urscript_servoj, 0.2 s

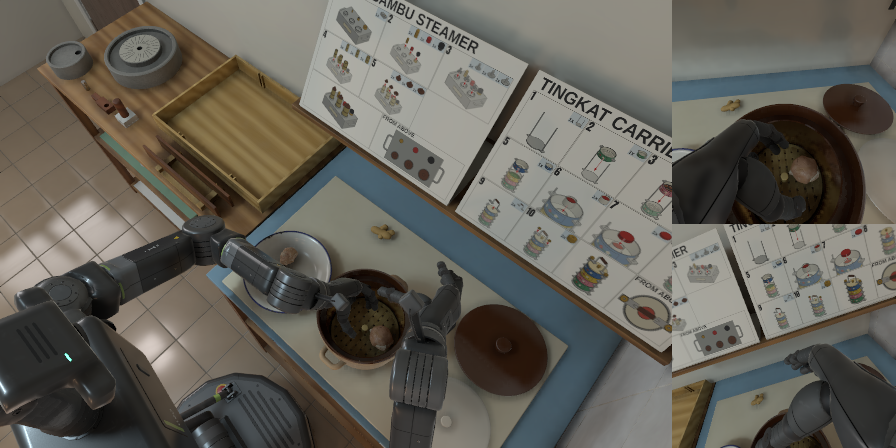R joints 66 31 -18 105 59 -92 77, 546 -145 381, 16 78 -61, 96 -27 -10, 96, tips 15 -12 123, 21 106 124, 4 106 125, -13 107 122, -28 104 102. L joints 63 12 -63 106 33 -91 105, 480 -86 149, 2 -56 -83, -93 -30 18, 65, tips 15 -7 124, 24 -87 125, 6 -87 125, -10 -40 66, -21 -39 60. Torso joints 278. Base. Camera 271 -315 1140, 28 40 -87, 78 -62 -4
servoj([1.1503, 0.5379, -0.3098, 1.8412, 1.0225, -1.6089, 1.3520]) # right
rq_move(0) # right
set_thumb([0.015, -0.012, 0.123]) # right
set_index([0.021, 0.106, 0.124]) # right
set_middle([0.004, 0.106, 0.125]) # right
set_ring([-0.013, 0.107, 0.122]) # right
set_little([-0.028, 0.104, 0.102]) # right
servoj([1.0946, 0.2105, -1.0930, 1.8498, 0.5680, -1.5855, 1.8323]) # left
rq_move(82) # left
set_thumb([0.015, -0.007, 0.124]) # left
set_index([0.024, -0.087, 0.125]) # left
set_middle([0.006, -0.087, 0.125]) # left
set_ring([-0.010, -0.040, 0.066]) # left
set_little([-0.021, -0.039, 0.060]) # left
set_torso([0.278])
set_base([0.000, 0.000, 0.0000])

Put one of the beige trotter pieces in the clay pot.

servoj([1.1069, 0.3306, -1.0193, 1.9969, 0.6614, -1.6030, 1.7538]) # left
rq_move(79) # left
set_index([0.024, -0.088, 0.125]) # left
set_base([0.000, 0.000, -0.0001])
